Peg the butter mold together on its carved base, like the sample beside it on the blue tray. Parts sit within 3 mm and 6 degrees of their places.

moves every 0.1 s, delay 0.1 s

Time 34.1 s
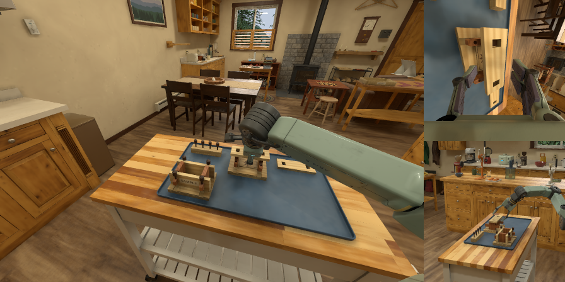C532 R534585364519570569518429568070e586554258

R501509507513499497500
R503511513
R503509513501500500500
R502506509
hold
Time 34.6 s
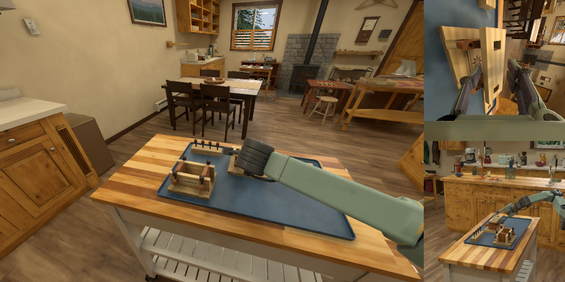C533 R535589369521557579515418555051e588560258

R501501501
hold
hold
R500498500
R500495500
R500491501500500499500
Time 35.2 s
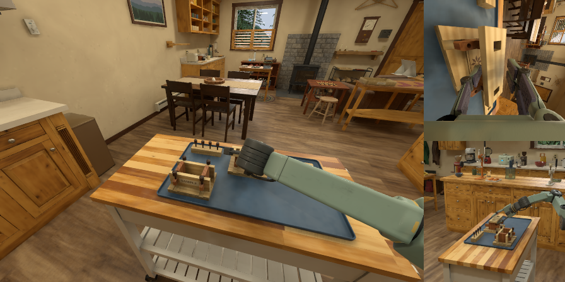C533 R535589369521557579515418555051e588559259

R501488501
R501489501
R501493500500500500460
R500497500500500500460
R500499500500500500460
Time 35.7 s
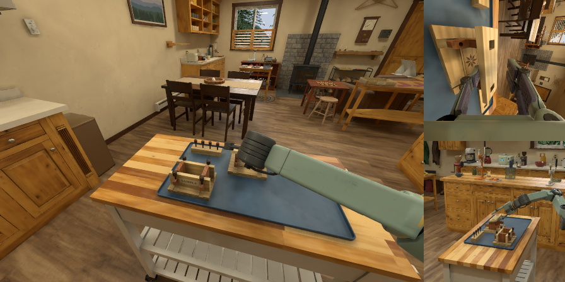C532 R535585370521557579514418555049e587557258

R500500501500500500462
hold
R500500500
hold
hold
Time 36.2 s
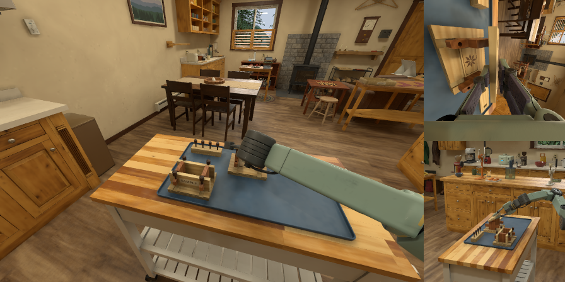C532 R535584370521557579514418555012e587557259

hold
R501498502497500501500
R501495506492500502500
R503492512484500504500
R504489518478500506500
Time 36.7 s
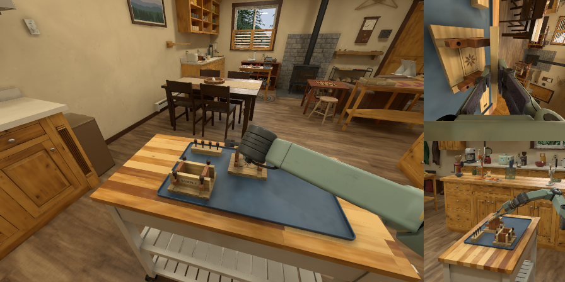C532 R536583371520564574516423562012e585553263

R505490522474500507500e482482542
R505492524472500507500e480495555
R505496525472500507500e476504561
R506501524472501507500e470502559
R505507520473501506500e466495551
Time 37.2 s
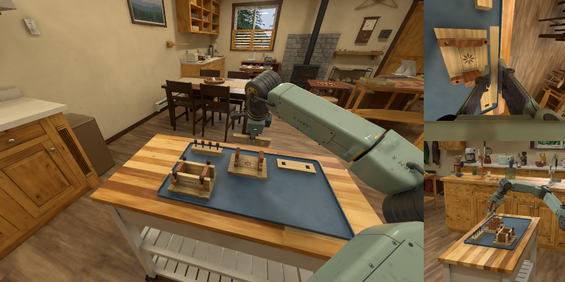C533 R538580383509593534523464591012e574550290

R505512517475500506500e464496546
R504519511482500504500
R503524506489501502500
R501525502
R501521500499500500500
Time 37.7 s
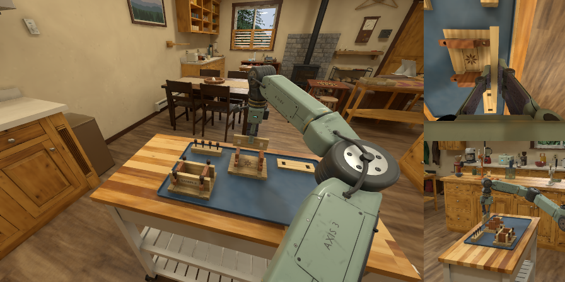C533 R540589390500600500525500597012e563552305

R501514500
R501508500
hold
R500500500
hold
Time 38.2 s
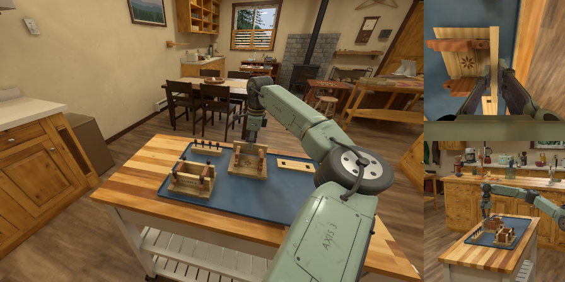C532 R540594390500600500525500597012e564555305

hold
R500500500
R500501499499500501500
R500502499497500501500
R500503499497501501500
R500502499498501500500
R500501499498500500510
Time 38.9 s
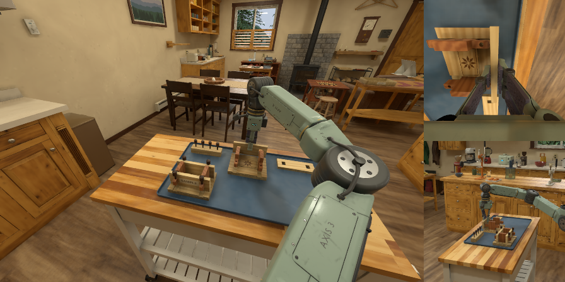C533 R540595389499600497526503597012e563555306

hold
hold
R500501500
hold
R500500500500500500491
R500500500
